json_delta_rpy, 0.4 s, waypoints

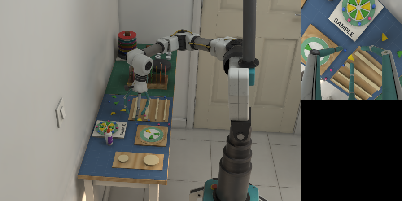R 538 -82 806, 12 13 -98, 29 -95 -9, 70, tips 0 -41 200, 36 21 199, -36 21 199. Base. Camera 109 1666 2099, 16 -81 -56, -98 -20 0

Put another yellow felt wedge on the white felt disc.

{"arm": {"position": {"x": 1.7, "y": 2.5, "z": -15.7}, "thumb": {"thumb_x": 0.0, "thumb_y": -0.1, "thumb_z": 0.0}, "index": {"index_x": 0.1, "index_y": 0.1, "index_z": -0.1}, "middle": {"middle_x": -0.2, "middle_y": 0.0, "middle_z": -0.1}}, "base": {"forward": 0.0, "left": -0.1, "turn_left": 0.0}}
